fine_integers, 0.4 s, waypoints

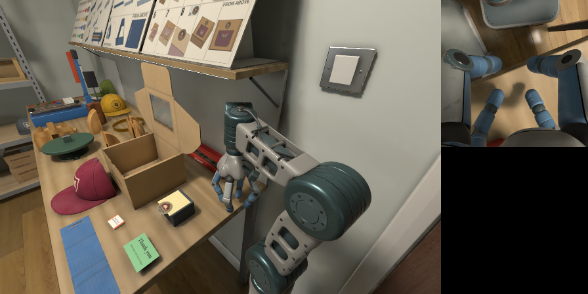R 358 -113 42, -17 10 -98, 78 63 -7, 54, tips 0 -36 157, 36 0 157, 0 36 157, -36 0 158. Base. Head -29 31. Camera 19 120 483, 75 -41 -52, -48 -88 0
35757,-11337,4157,-12775,-26547,-312,5363,0,-3624,15715,3595,0,15735,0,3640,15740,-3573,0,15764,0,0,0,-4998,5482

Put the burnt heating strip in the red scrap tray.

29614,-11298,5207,-14233,-27519,-129,5398,0,-3684,15754,3596,0,15741,0,3647,15752,-3646,0,15781,17,0,3,-5013,5486
